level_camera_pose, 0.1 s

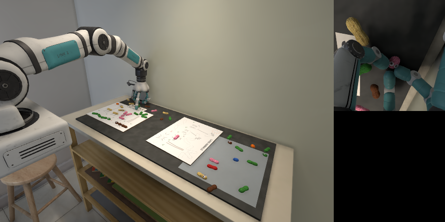R -157 442 1046, -3 100 -4, 98 3 19, 12, tips 0 -14 132, 107 -34 134, 9 13 133, -8 11 131, -107 -35 134. Base. Camera 453, 1 43 90, 100 -3 0
R461611511497600496598503519012t500500500i500500500m500500500r500500500l500500500 B500500500

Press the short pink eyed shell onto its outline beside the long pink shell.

R462607510498600496598503520010t500501500i498501502m499498499r500501500l503501503
